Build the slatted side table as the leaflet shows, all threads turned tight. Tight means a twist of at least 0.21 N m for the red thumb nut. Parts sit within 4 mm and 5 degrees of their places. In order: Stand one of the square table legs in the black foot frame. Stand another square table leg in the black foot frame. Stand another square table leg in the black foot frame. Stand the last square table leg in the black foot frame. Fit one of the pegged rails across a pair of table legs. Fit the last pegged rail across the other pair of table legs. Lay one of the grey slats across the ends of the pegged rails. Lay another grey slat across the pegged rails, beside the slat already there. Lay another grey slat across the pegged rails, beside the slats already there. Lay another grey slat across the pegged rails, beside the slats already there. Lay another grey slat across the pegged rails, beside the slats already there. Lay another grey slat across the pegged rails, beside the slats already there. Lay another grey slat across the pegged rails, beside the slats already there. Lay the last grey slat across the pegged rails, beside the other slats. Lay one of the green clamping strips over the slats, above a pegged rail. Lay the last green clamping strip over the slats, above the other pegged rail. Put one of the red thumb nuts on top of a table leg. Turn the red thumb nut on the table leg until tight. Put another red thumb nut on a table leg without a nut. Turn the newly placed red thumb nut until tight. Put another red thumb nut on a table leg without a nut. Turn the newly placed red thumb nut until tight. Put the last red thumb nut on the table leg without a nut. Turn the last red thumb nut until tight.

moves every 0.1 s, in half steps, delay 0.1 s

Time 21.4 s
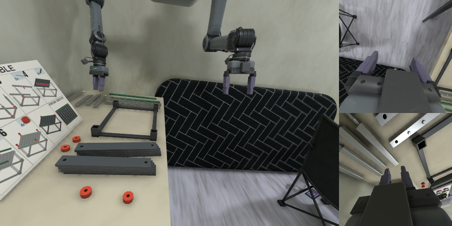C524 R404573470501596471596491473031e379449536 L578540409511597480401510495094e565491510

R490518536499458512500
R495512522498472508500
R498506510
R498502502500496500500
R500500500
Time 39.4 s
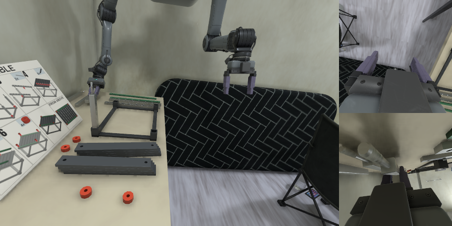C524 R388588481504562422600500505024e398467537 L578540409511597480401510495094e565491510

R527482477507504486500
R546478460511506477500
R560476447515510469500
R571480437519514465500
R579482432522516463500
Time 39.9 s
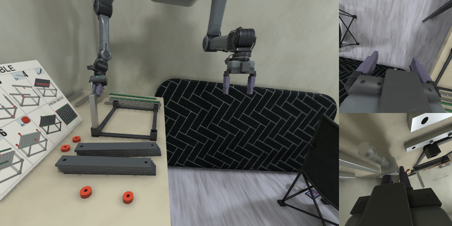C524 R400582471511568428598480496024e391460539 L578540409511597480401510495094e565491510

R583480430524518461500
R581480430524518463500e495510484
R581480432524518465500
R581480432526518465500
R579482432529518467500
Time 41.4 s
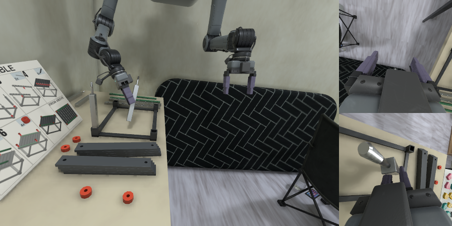C524 R467566414551583478531458415024e406486501 L578540409511597480401510495094e565490510

R579482432539522484500e575520391
R577486435539520486500e577508387
R573488439538518488500
R560494449532516491500
R544502462524512495500
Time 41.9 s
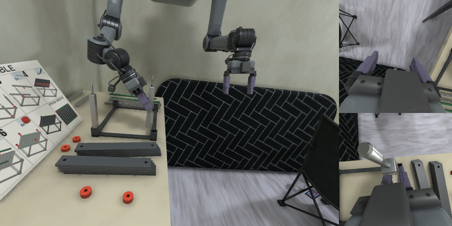C524 R488562397560580498510490401024e425490471 L578540409511597480401510495094e565490510

R525506479514508497500
R512506489508504498500
hold
hold
hold
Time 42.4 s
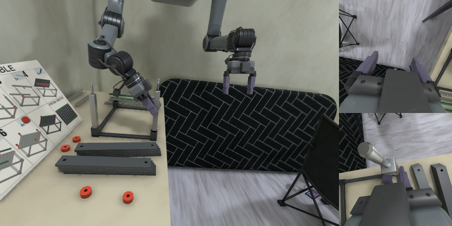C524 R493563392562579503505500400024e432487459 L578540409511597480401510495094e565490510

hold
R500500500
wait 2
R500502500
R500506502
R500508502
R500510502
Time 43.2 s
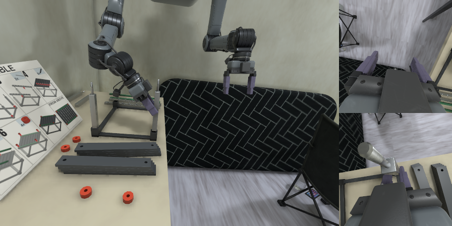C524 R493564393562579503505500400024e432487459 L578540409511597480401510495094e565490510

R500510500
R500508500
R500510500
R500510498
R500508498
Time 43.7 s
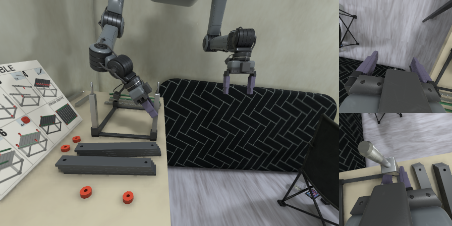C524 R493567393562579503505500400024e432487459 L578540409511597480401510495094e565490510

R500508498
R500510498500500500500
R500510498
R500510500
R500508500
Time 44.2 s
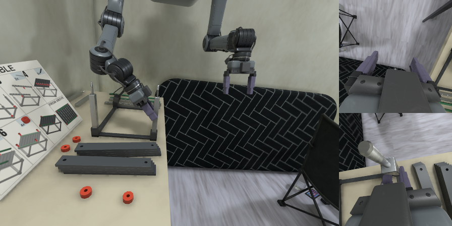C524 R493569393562579503505501400024e432486457 L578540409511597480401510495094e565490510

R500510500
R500510500
R500508500
R500508500
R500508500
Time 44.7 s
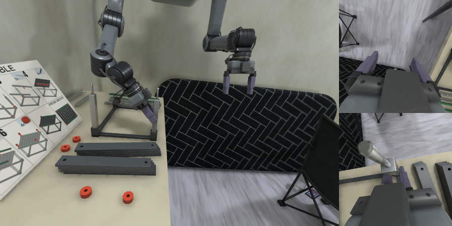C524 R493572393562579503505500400024e432486456 L578540409511597480401510495094e565490510

hold
hold
R500500500500500500500
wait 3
R500500500500500500511
hold
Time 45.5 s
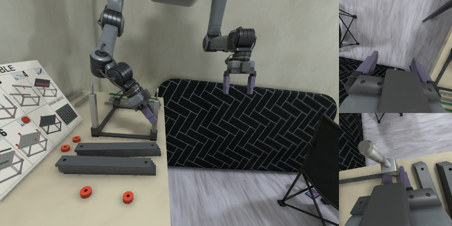C524 R493573393562578504505501400024e433486455 L578540409511597480401510495094e565490510

hold
hold
hold
hold
hold
hold
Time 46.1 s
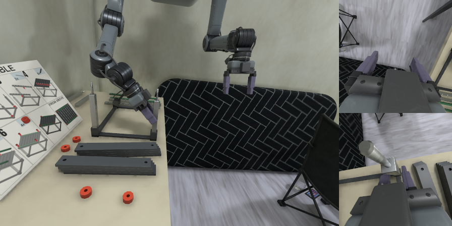C524 R493573393562578504505501400035e433486455 L578540409511597480401510495094e565490510

hold
hold
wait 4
R494498500
R486496499500500502500
R474488499
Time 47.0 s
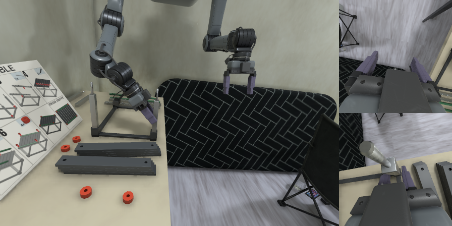C524 R493572393562578504505501400035e432486455 L578540409511597480401510495094e565490510

R466478497
R462466498
R466456497
R476448499
R484440501502504502500
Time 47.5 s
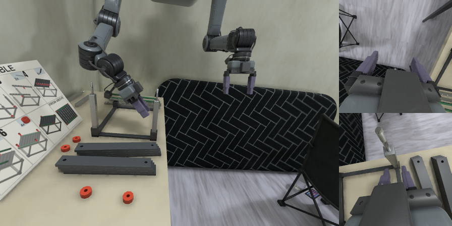C524 R484565392561579504505501400035e427486458 L578540409511597480401510495094e565490510

R476440503506514506500e475504521
R462442506511524512500e457500520
R440448511517540521500e437494523
R421452515521554527500e421486521
R407456518523566529500e407474516
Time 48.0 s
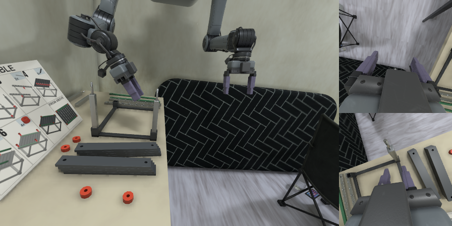C524 R474549393553585498485508401035e416487464 L578540409511597480401510495094e564491510

R401458520521572529500e398460506
R399462518517576529500e396448501
R397468519511578528500e400440494
R397480519505580526500e408434494
R399494520503580524500e420432493
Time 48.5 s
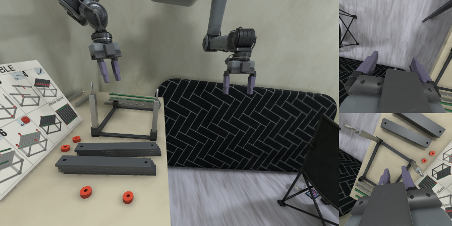C524 R447538399522597487424509435035e389475466 L578540409511597480401510495094e564490510

R409506520499572520500e438438493
R423512515495562518500e454450494
R444512510495544512500e474470499
R464510506496528508500
R482506505498514504500
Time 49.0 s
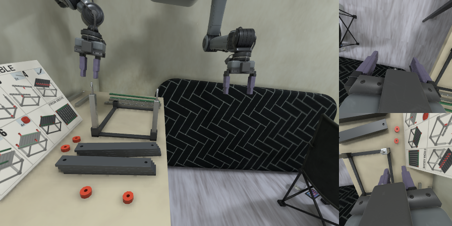C524 R424539403494598480401492491035e373461466 L578540409511597480401510495094e564491510

R496502502
hold
hold
R502496500 L500496500
R500484500e502484498 L500482500e500482500
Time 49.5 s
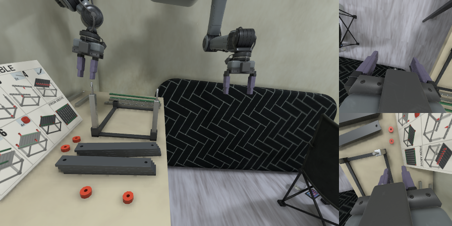C524 R422540404491597480401490497035e373460466 L578540409511597480401510495094e565491510

R500466500e502466500 L500466500e500464500
R500454498e500456498 L500454498e500456500
R500450500e500456496 L500450500e496460498
R500454500e500460498 L500454500e498460498
R500460500e502462500 L500460500e500460500
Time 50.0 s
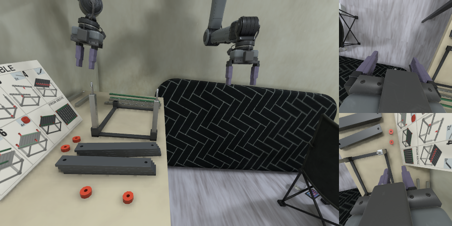C524 R422528404491597480401490497035e373452466 L578529409511597480401510495094e564482510

R500470500e502462502 L502470500e504460502
R500486500e502474502 L502486500e506470502
hold
hold
hold
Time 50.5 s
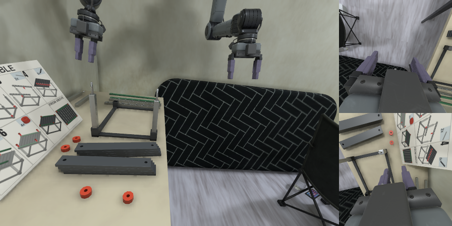C524 R422524404491598480401490497035e373444466 L579524409511597480401510495094e565474510

hold
hold
B499502492
B498506477
B498510461
B497513448
